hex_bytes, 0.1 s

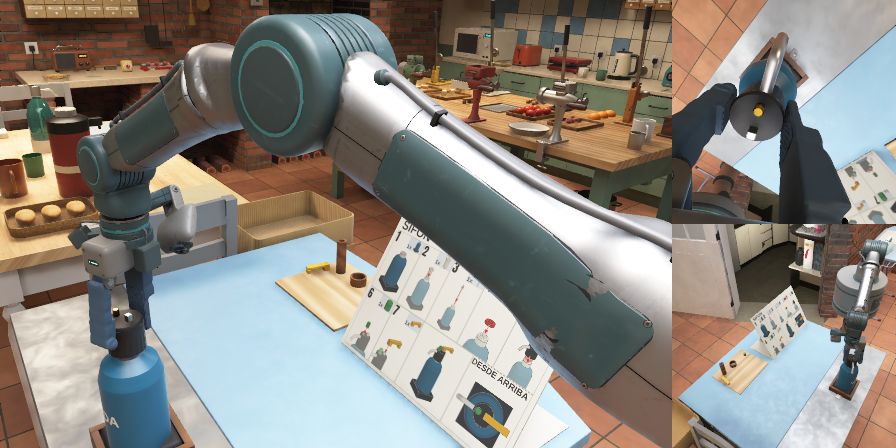R -281 460 678, -1 100 0, 44 0 90, 52. Base. Camera 1496, 1 40 92, 100 -3 0

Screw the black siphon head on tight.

800800800800800800406800800800
